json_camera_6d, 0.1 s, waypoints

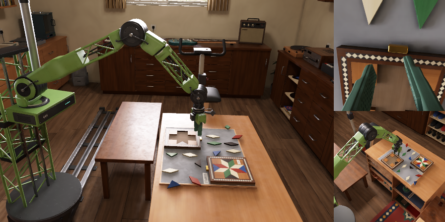R 178 126 1588, 2 89 45, 28 43 -86, 42. Base. Camera 831, 2 -91 -42
{"arm": {"position": [0.178, 0.126, 1.588], "rotation": [0.959, -0.149, 0.242, 0.283, 0.427, -0.859], "gripper": 0.042}, "base": [0.000, 0.000, 0.000]}

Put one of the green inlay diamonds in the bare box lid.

{"arm": {"position": [0.218, 0.115, 1.616], "rotation": [0.901, -0.246, 0.357, 0.430, 0.408, -0.805], "gripper": 0.042}, "base": [0.000, 0.000, -0.001]}
